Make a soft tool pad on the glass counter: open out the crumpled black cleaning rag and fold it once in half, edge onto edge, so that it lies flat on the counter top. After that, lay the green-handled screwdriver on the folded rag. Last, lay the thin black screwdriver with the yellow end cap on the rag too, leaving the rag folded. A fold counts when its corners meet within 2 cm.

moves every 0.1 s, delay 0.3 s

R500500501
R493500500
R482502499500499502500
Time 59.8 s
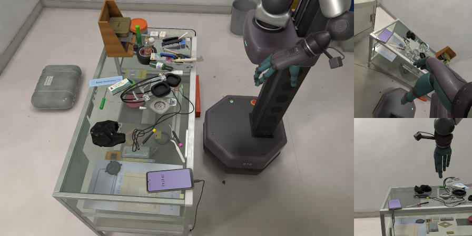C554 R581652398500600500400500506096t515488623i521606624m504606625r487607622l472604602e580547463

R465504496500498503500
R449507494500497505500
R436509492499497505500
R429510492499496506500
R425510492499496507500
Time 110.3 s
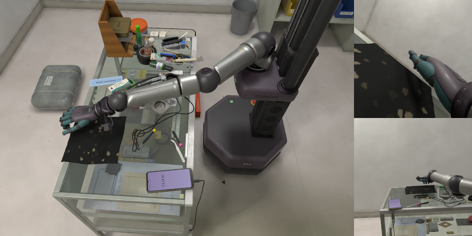C554 R397721397456589493411455489000t564596579i523580605m505584611r487578606l468568591e530682430

R499522502497499500500
R505515501497498499500
R510507501499497497500
R513499501500497495500
R514493501502497494500
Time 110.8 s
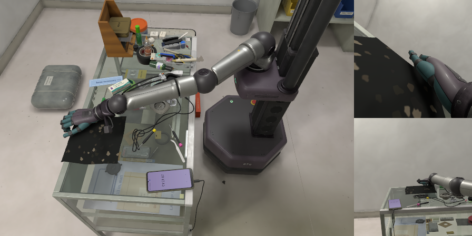C554 R396727397456589490411455489000t564596579i523580605m505584611r487578606l468568591e528685432

R511487501503498495500
R508482501503499495500
R508479501503500495500
R511477501503500494500
R514477501504501494500l501499500
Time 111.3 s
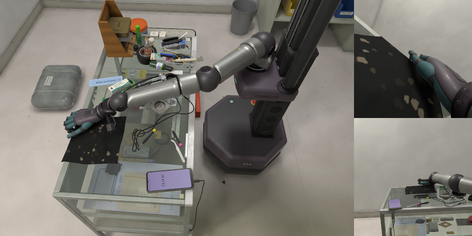C554 R400726397462592490409461485000t564596579i523580605m505584611r487578606l468570592e530679430

R517478500503501493500
R518479500503501493500
R518481501503500493500
R513486501502500495500
hold
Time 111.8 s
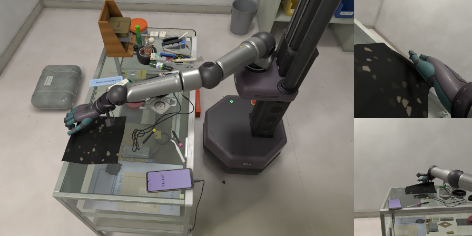C554 R405718397470595494406470485000t564596579i523580605m505584611r487578606l469568591e532672428

hold
hold
hold
hold
R500507501500500503500
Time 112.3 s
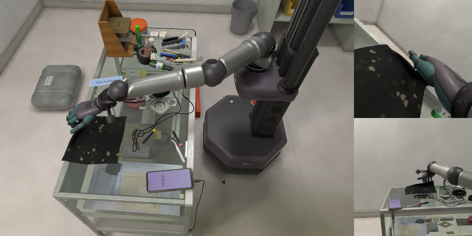C554 R408715397475597496405474484000t564596579i523580605m505584611r487578606l469568591e533669427

R499514501499500505500e504513492
R494517501499500506500e501517496
R487514501498501507500
R481509502498501508500
R478507502498502509500
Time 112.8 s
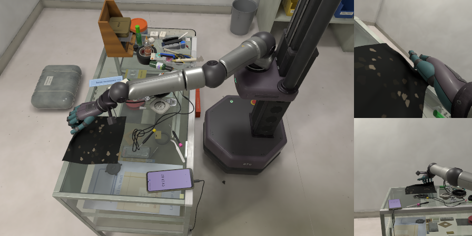C554 R407718397471596495406471484000t564596579i523580605m505584611r487578606l469568591e534672426

R477505502497502510500
R479504501497502510500
R485503501497501507500
hold
hold
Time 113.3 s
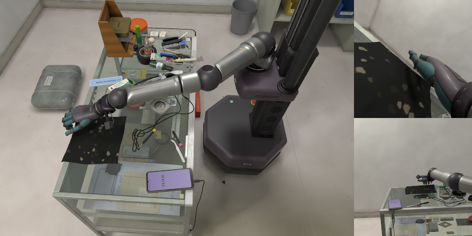C554 R399721397460592494409460487000t564596579i523580605m505584611r487578606l469568591e529680430

hold
hold
R508493500501500499500
R516486499502500497500
R531482494503499495500
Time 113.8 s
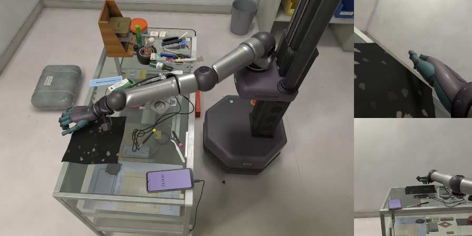C554 R396721397457590492411457488000t564596579i523580605m505584611r487578606l469568591e528682432

R544482491504499494500
R554488488504499494500e549468461
R560493486505499495500e554473461
R558497487505499496500e552477467
R553499488504499496500e547482474
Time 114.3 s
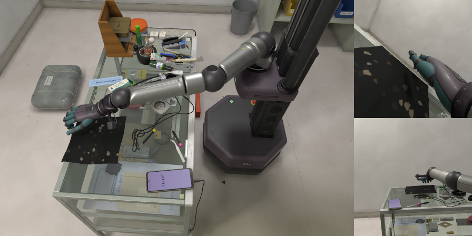C554 R407716394462592495409462486000t564596579i523580605m505584611r487578606l469568591e538672422

R541504491503499497500
R529509494
R517514497
R510515499
R505511501
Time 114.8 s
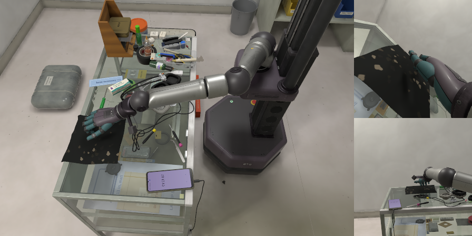C554 R426717390466594499407467483000t564596579i523580605m505584611r487578606l469568591e555665412

R503506501
R504502501
R505501500
R507501500
R507501500500500499500m500498501
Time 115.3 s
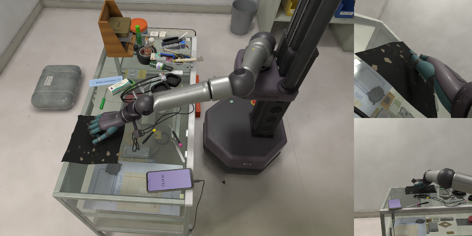C554 R428721389466594499407467483000t564596579i523580605m505585611r487578606l469568591e557665411

hold
R504500501
R502494501m500497501
R499488502
R490485504499500500500
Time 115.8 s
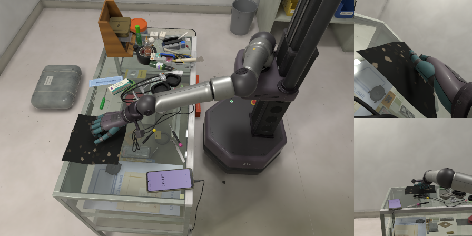C554 R430721389467594500407467483000t564596579i523580605m505585611r487578606l469568591e559665410

R478485507498500501500m500500499
R463491511497501502500m500501499e467513515
R452496514497501503500e456522521
R444499516497501504500m500501500
R442500516496501504500
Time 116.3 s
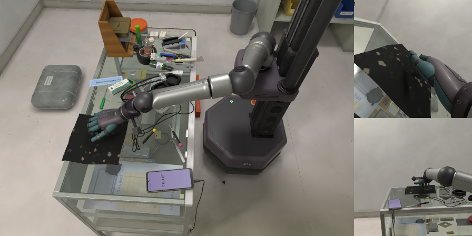C554 R425717391466594498407467483000t564596579i523580605m505583611r487578606l469568591e554664413

R447503514496501505500
R455508512496501506500
R466512508496501506500
R474514505496501506500
R484511503497500505500
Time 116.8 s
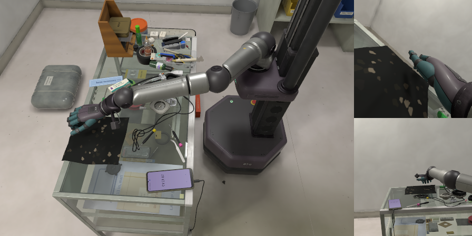C554 R404717396462592495409461486000t564596579i523580605m505584611r487578606l469568591e535675425

hold
R498502501
hold
hold
hold
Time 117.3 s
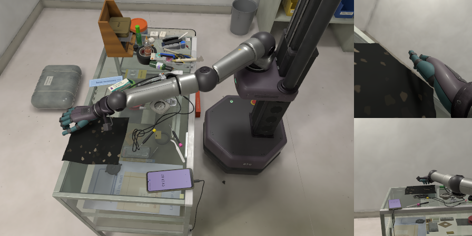C554 R396722397456590493411456488000t564596579i523580605m505584611r487578606l469568591e528682431

R503505501499499499500
R505510501498499499500
R506515501498498499500
R506516501498498498500
R507512502498497498500
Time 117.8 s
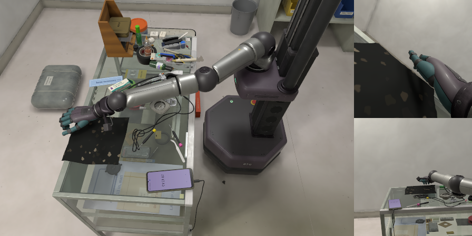C554 R397723397457590491411456488000t564596579i523580605m505584611r487578606l469568591e529682431

R508509502499497497500
R510503502499497496500
R511500501500497496500
R509495501500498496500
R507491501
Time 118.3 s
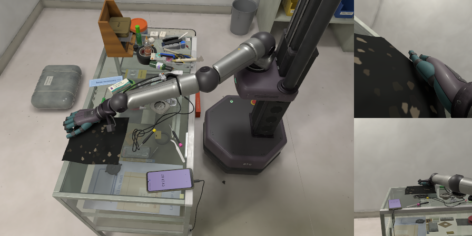C554 R399728397460591488410458486000t564596579i523580605m505584611r487578606l469568591e530680430

R505487500501499498500l500499499e500495499
R505484500501500498500e500495499
R506483500501500497500e501496499
R507483500500500496500l500497499
R509484500500500496500i500497499l500497499
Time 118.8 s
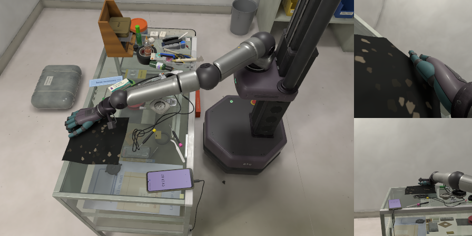C554 R401726397465593488409463483000t564596579i523582606m505584611r487578606l468570592e530676430

R510485499500500496500i500495498
R510487499500500496500i500495498l500501500
R510486500500499496500i500498499
R509487501500499495500i500501501
R509488502501500494500
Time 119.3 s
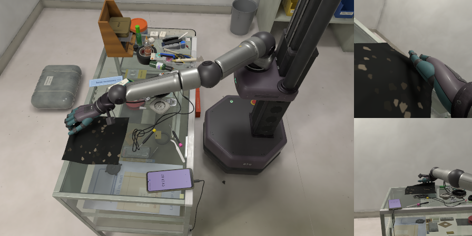C554 R404720397470595488407468483000t564596579i523579604m505584611r486578606l468568591e531672429

R507490501
hold
R503497501500500499500
hold
hold
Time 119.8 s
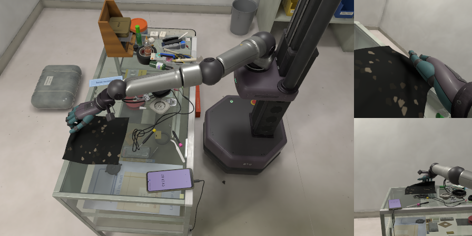C554 R407717397476596489405474483000t564596579i523580605m505584611r486578606l468569591e532669429

R501498501
hold
hold
hold
R500498501
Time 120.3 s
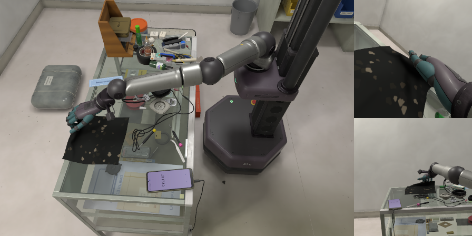C554 R407716397476596488405474483000t564596579i523580605m505584611r486578606l468569591e532669429

hold
hold
R501499501
hold
hold
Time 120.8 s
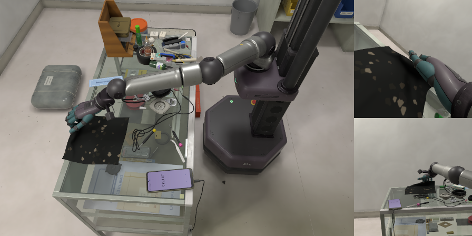C554 R407716397476596488405474483000t564596579i523580605m505584611r486578606l468569591e531669430

Rt503492505
hold
Rt504492504
Rt506492502
Rt506492502
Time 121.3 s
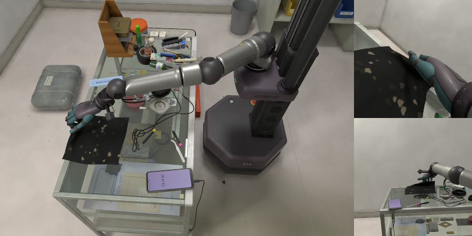C554 R407716397476596488405474483000t566590583i523580605m505584611r486578606l468569591e531669430

Rt506492502
Rt507491501
Rt507491501
Rt507490501
Rt507490502
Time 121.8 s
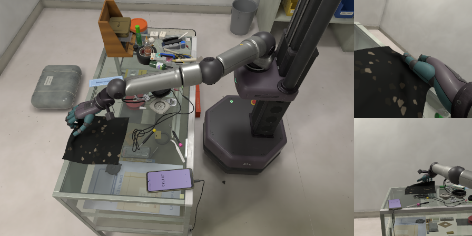C554 R407716397476596488405474483000t574579586i523580605m505584611r486578606l468569591e531669430

Rt507489502
Rt505491502
Rt502494501
Rt501496501
Rt495507499
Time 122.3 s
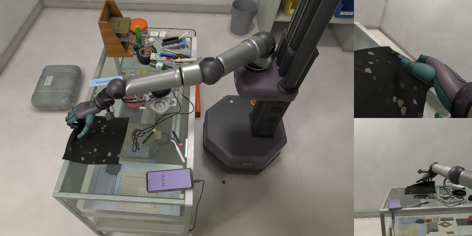C554 R407716397476596488405474483003t585564589i523580605m505584611r486578606l468569591e531669430

Rt493508500
Rt494507500
hold
hold
hold
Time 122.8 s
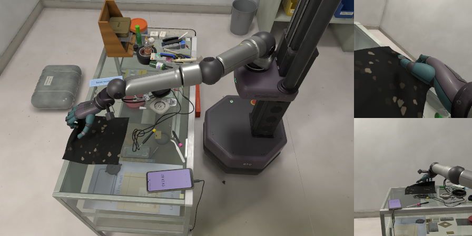C554 R407716397476596488405474483000t580568589i523580605m505584611r486578606l468569591e531669430

hold
hold
hold
Rt501500500
hold
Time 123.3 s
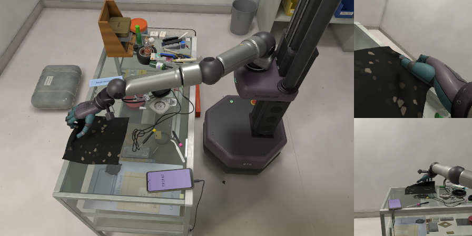C554 R407716397476596488405474483000t579569589i523580605m505584611r486578606l468569591e531669430

Rt501499500
Rt501499500
hold
hold
hold
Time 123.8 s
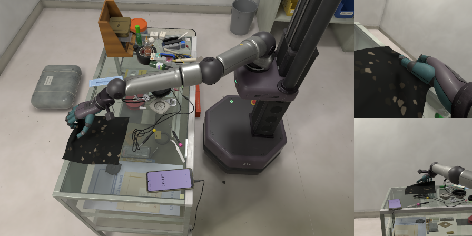C554 R407716397476596488405474483000t580568589i523580605m505584611r486578606l468569591e531669430

hold
hold
hold
hold
hold
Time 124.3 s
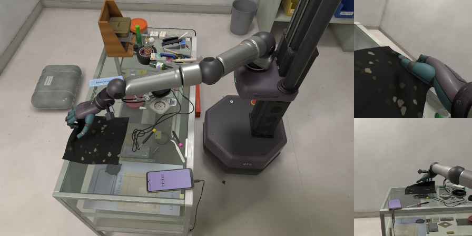C554 R407716397476596488405474483000t581568589i523580605m505584611r486578606l468569591e531669430

hold
hold
hold
Rt503496500
Rt506491500
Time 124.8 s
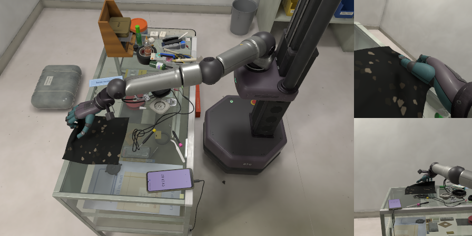C554 R407716397476596488405474483000t581568589i523580605m505584611r486578606l468569591e531669430

Rt506491499
Rt506491499
Rt505491499
Rt505491499
Rt505490499
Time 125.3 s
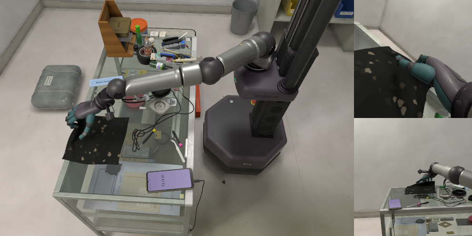C554 R407716397476596488405474483008t587558589i523580605m505584611r486578606l468569591e531669430

Rt504490500
Rt504490500
Rt503490500
Rt503489500
Rt502490500
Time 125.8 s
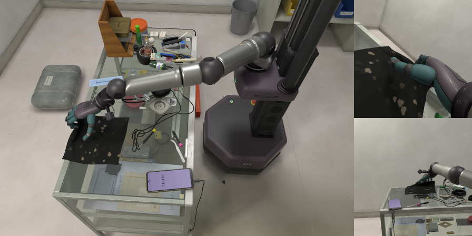C554 R407716397476596488405474483023t594544588i523580605m505584611r486578606l468569591e531669430

hold
Rt500496501
Rt507486496
Rt506477498
Rt505477497
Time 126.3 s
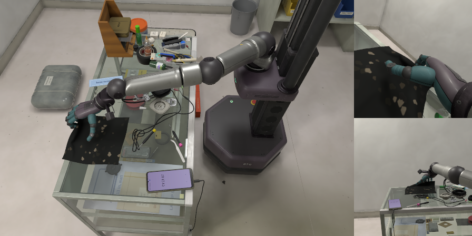C554 R407716397476596488405474483035t597531588i523580605m505584611r486578606l468569591e531669430

Rt502484499
Rt500489500
Rt499491501
Rt496492504
Rt493494507
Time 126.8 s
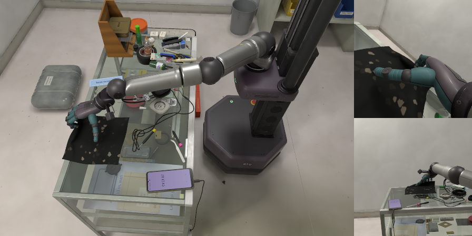C554 R407716397476596488405474483063t604504585i523580605m505584611r486578606l468569591e531669430

Rt491495508
Rt490496509
Rt490496509
Rt491497507
hold
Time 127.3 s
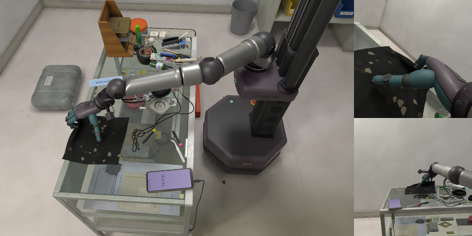C554 R407716397476596488405474483072t593494595i523580605m505584611r486578606l467569591e531669430

hold
R502498501497500498500
R502497501494500495500
R503495501492500493500
R503494500490500491500
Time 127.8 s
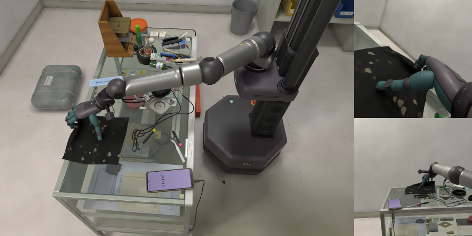C554 R407716397476596488405475483075t584492602i523580605m505584611r486578606l468569591e531669430

R503494500489500490500
R503494501488500489500
R503494501488500490500
R503494500489501490500
R503495501490501492500
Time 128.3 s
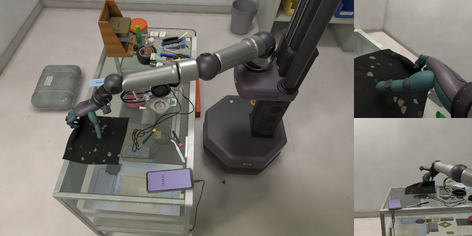C554 R408715396487596476402484486075t584491602i523580605m505584611r486578606l468569591e527667435

R503496500492500493500
R503497501495500495500
hold
hold
hold
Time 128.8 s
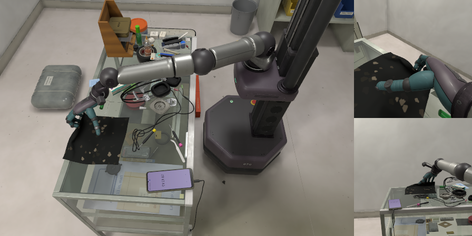C554 R409713395498593464401493488076t584491602i523580605m505584611r486578606l468569591e524666441

hold
R501499501
Rt492498505
Rt486497509
Rt486497508
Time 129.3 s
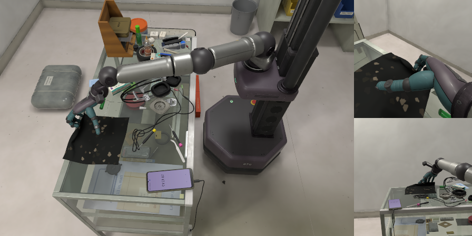C554 R409713395499593463401494488076t584491602i523580605m505584611r486578606l468569591e523667441

Rt487498507
Rt486498506
Rt485498506
Rt486499505
Rt485499505
